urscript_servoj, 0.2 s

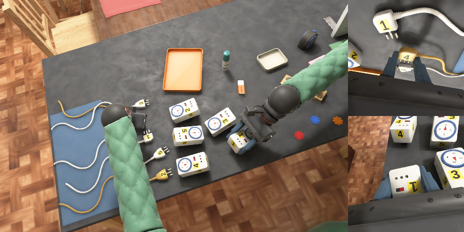R joints 67 44 -82 117 -113 42 6, 710 20 49, 28 70 -66, 93 -37 -1, 55. L joints 81 29 -87 62 96 -63 -31, 1046 149 35, 20 -37 -91, 87 49 -1, 33. Torso joints 586. Camera 589 375 928, 35 -31 -88, -78 -62 -9
servoj([1.1713, 0.7633, -1.4226, 2.0477, -1.9708, 0.7327, 0.1073]) # right
rq_move(128) # right
servoj([1.4156, 0.4988, -1.5174, 1.0783, 1.6831, -1.1048, -0.5398]) # left
rq_move(179) # left
set_torso([0.586])

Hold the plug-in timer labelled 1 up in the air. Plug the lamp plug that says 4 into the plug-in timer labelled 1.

servoj([1.2061, 0.7675, -1.4144, 2.0619, -1.9395, 0.7540, 0.1162]) # right
rq_move(158) # right
servoj([1.4271, 0.5183, -1.4962, 1.1433, 1.7555, -1.1527, -0.4564]) # left
rq_move(207) # left
